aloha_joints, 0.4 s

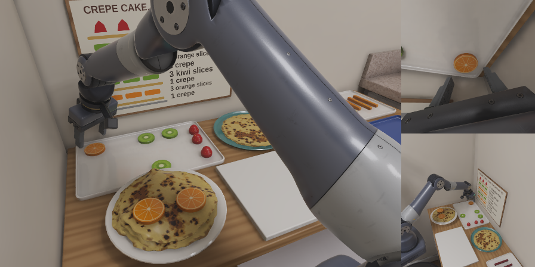R joints -6 61 50 7 45 -15, 754 96 53, 40 13 -91, -30 95 0, 65. Torso joints 507. Base. Camera 107 256 437, 64 -55 -53, -65 -76 -1
[-0.111, 1.069, 0.864, 0.115, 0.789, -0.257, 0.59, 0.507, 0.000, 0.000, 0.000]

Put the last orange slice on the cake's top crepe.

[-0.110, 1.075, 0.869, 0.116, 0.778, -0.261, 0.59, 0.507, 0.000, 0.000, 0.000]
